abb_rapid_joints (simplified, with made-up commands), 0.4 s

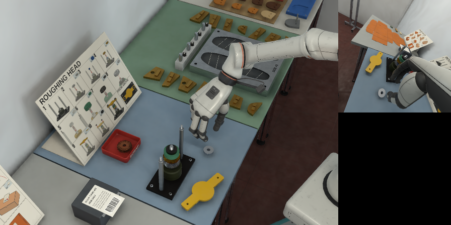R joints -2 14 113 28 66 -126, 530 150 120, -1 1 -100, 15 99 0, 39, tips 21 37 176, 34 97 178, 9 97 178, -14 57 94, -30 55 85. Torso joints 472. Base. Camera -92 1006 1350, 47 -49 -73, -72 -69 0
MoveAbsJ [-1.5,13.7,113.4,28.2,65.7,-125.6], v10, fine, tool0;
g_MoveTo 39.1;
Set_thumb [21.3,36.8,176.1];
Set_index [33.7,97.3,177.7];
Set_middle [9.2,97.3,177.8];
Set_ring [-13.8,57.0,93.6];
Set_little [-30.4,55.4,84.8];
Set_torso [472.5];
Set_base [0.0,0.0,0.0];

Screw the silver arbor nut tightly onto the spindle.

MoveAbsJ [-1.2,20.0,115.8,34.8,59.0,-132.3], v200, fine, tool0;
g_MoveTo 40.8;
Set_thumb [21.3,35.7,176.2];
Set_index [33.8,97.8,177.8];
Set_middle [9.3,98.0,177.9];
Set_ring [-13.8,57.0,93.8];
Set_little [-30.2,55.5,85.0];
Set_base [-0.1,-0.1,0.0];
